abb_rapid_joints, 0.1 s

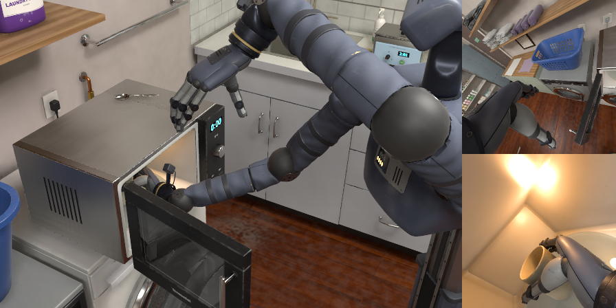R joints 26 20 -6 45 96 44 22, 666 -548 978, 96 -26 -5, -26 -97 0, 96, tips 15 -13 123, 21 106 124, 4 106 125, -13 107 122, -28 105 102. L joints 131 15 -91 87 94 -91 72, 504 -15 1452, 0 0 -100, -100 0 0, 96, tips 15 12 123, 21 -106 124, 4 -106 125, -13 -107 122, -28 -104 102. Torso joints 860. Camera 691 803 1913, -22 -81 -54, -96 26 1
T_ROB_R: MoveAbsJ [25.5,20.3,-6.2,45.3,95.6,43.7,22.4], vmax, fine, tool0;
T_ROB_R: g_MoveTo 96.0;
T_ROB_R: Set_thumb [15.1,-12.6,122.9];
T_ROB_R: Set_index [21.4,106.0,124.1];
T_ROB_R: Set_middle [3.6,106.4,125.3];
T_ROB_R: Set_ring [-12.8,107.0,121.6];
T_ROB_R: Set_little [-27.9,104.8,101.9];
T_ROB_L: MoveAbsJ [131.4,14.7,-90.5,87.2,94.3,-90.8,72.5], vmax, fine, tool0;
T_ROB_L: g_MoveTo 96.0;
T_ROB_L: Set_thumb [15.0,12.0,123.1];
T_ROB_L: Set_index [21.1,-105.6,124.2];
T_ROB_L: Set_middle [4.0,-106.2,125.3];
T_ROB_L: Set_ring [-12.6,-106.9,121.5];
T_ROB_L: Set_little [-28.2,-104.3,102.2];
Set_torso [860.2];

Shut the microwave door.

T_ROB_R: MoveAbsJ [25.6,20.2,-6.1,45.2,95.6,43.8,22.3], vmax, fine, tool0;
T_ROB_R: Set_thumb [15.0,-13.0,123.2];
T_ROB_R: Set_index [21.5,106.3,124.5];
T_ROB_R: Set_middle [3.7,106.7,125.3];
T_ROB_R: Set_ring [-12.7,107.2,121.5];
T_ROB_R: Set_little [-27.6,104.2,102.0];
